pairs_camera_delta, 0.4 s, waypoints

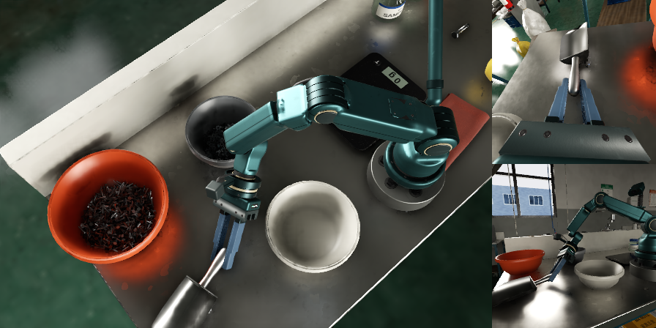R -46 183 924, -24 94 23, -74 -34 58, 21. Camera 936, -3 -42 -91

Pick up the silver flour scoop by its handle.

position x=-11 y=-24 z=-32 rotation rx=+1.6 ry=-4.1 rz=+0.2 grip=-21
